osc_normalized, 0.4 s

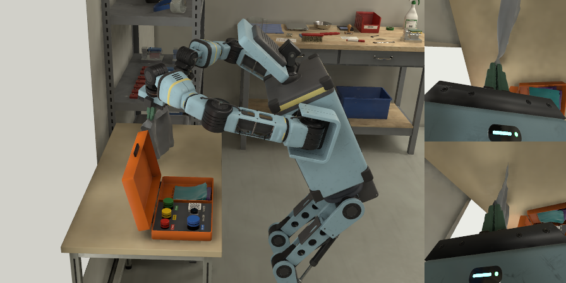R 599 -134 230, 34 22 -91, -90 34 -26, 2. L 658 28 228, 16 -29 -94, -90 35 -26, 2. Base. Camera 379 2057 1052, 1 -91 -41, -100 -3 3

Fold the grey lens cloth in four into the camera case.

[0.337, 0.009, 0.080, -0.038, -0.083, 0.287, 0.96, 0.138, 0.064, 0.084, -0.030, -0.087, 0.286, 0.97, 0.000, 0.000, 0.000]
